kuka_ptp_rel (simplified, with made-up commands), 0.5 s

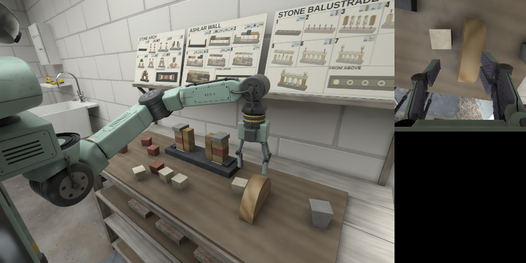R joints -9 108 82 88 -109 -98 88, 652 -328 157, -1 -1 -100, 19 -98 1, 66. Torso joints 601. Base. Camera 136 -551 498, 70 61 -37, 63 -77 -7

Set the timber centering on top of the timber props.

PTP_REL {A1 3.34, A2 -0.51, A3 1.03, A4 -0.56, A5 1.25, A6 0.55, A7 4.12}
